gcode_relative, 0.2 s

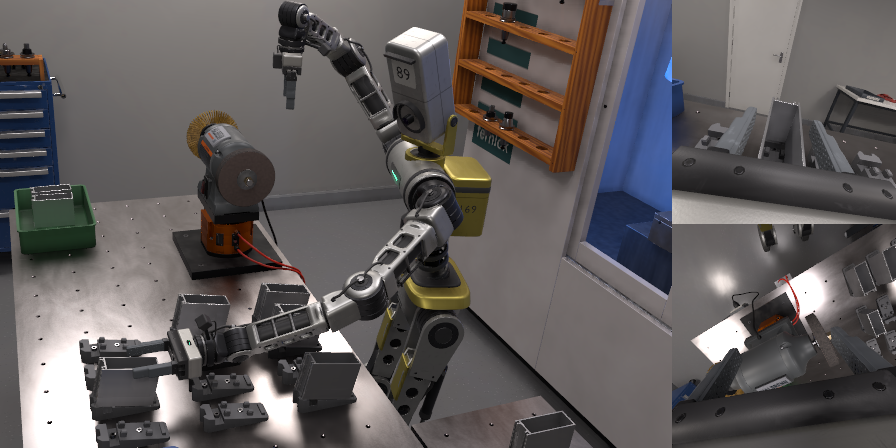R 391 -98 494, 0 0 -100, 0 100 0, 110. L 712 506 112, 96 28 0, 28 -96 0, 66. Base. Camera 534 1754 1010, -14 -90 -42, -99 12 8

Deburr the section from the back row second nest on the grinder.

T2 G91 G1 X-26.6 Y-7.6 Z18.1 A0.1 B0.5 C-0.8 S65.8
